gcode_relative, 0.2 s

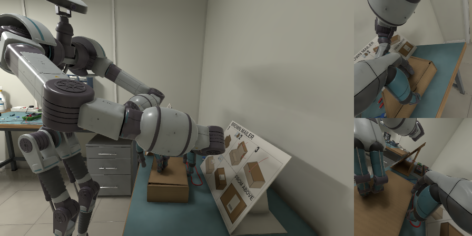R 727 -108 80, -18 19 -97, -25 94 23, 60, tips 21 18 154, 30 97 154, 6 99 154. L 575 -170 93, 11 2 -99, -94 32 -10, 67, tips 20 -16 153, 30 -103 154, 6 -102 154. Base. Camera 786 -827 468, -16 96 -23, 98 18 5

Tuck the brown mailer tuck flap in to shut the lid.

T1 G91 G1 X0.0 Y0.0 Z0.0 A0.0 B0.0 C0.0 S59.1
T1 M100 (thumb) 0.6 0.1 -1.1
T2 G91 G1 X-3.7 Y-0.6 Z-2.9 A0.0 B0.0 C0.0 S66.7
